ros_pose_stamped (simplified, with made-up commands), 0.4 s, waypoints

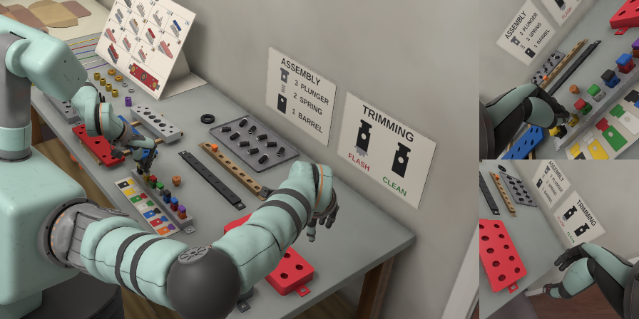R 450 -426 194, 0 0 -100, 99 17 0, 37, tips 13 14 105, 18 65 105, 3 64 106. L 435 100 61, 1 0 -100, -98 18 -1, 0, tips 11 -35 104, 18 -38 104, 4 -39 104. Base. Camera -229 -843 934, 59 55 -60, 69 -72 3
right_pose: {position: {x: 0.4496, y: -0.4258, z: 0.1939}, orientation: {x: 0.644, y: 0.765, z: -0.001, w: 0.003}}
right_gripper: {position: 0.0375}
right_thumb: {thumb_x: 0.0129, thumb_y: 0.0145, thumb_z: 0.1048}
right_index: {index_x: 0.0182, index_y: 0.0648, index_z: 0.1053}
right_middle: {middle_x: 0.0033, middle_y: 0.0643, middle_z: 0.1056}
left_pose: {position: {x: 0.4353, y: 0.0999, z: 0.0609}, orientation: {x: -0.640, y: 0.768, z: -0.004, w: 0.006}}
left_gripper: {position: 0.0000}
left_thumb: {thumb_x: 0.0108, thumb_y: -0.0349, thumb_z: 0.1043}
left_index: {index_x: 0.0179, index_y: -0.0383, index_z: 0.1042}
left_middle: {middle_x: 0.0040, middle_y: -0.0394, middle_z: 0.1038}
base: {forward: 0.0000, left: 0.0000, turn_left: 0.000}

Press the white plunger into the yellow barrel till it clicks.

right_pose: {position: {x: 0.4522, y: -0.4256, z: 0.1926}, orientation: {x: 0.644, y: 0.765, z: -0.002, w: 0.002}}
right_thumb: {thumb_x: 0.0130, thumb_y: 0.0142, thumb_z: 0.1048}
right_index: {index_x: 0.0181, index_y: 0.0647, index_z: 0.1060}
right_middle: {middle_x: 0.0033, middle_y: 0.0644, middle_z: 0.1056}
left_pose: {position: {x: 0.4356, y: 0.1006, z: 0.0593}, orientation: {x: -0.640, y: 0.768, z: 0.000, w: 0.002}}
left_thumb: {thumb_x: 0.0132, thumb_y: -0.0416, thumb_z: 0.1019}
left_index: {index_x: 0.0171, index_y: -0.0342, index_z: 0.1029}
left_middle: {middle_x: 0.0040, middle_y: -0.0374, middle_z: 0.1043}
base: {forward: 0.0001, left: 0.0000, turn_left: 0.000}
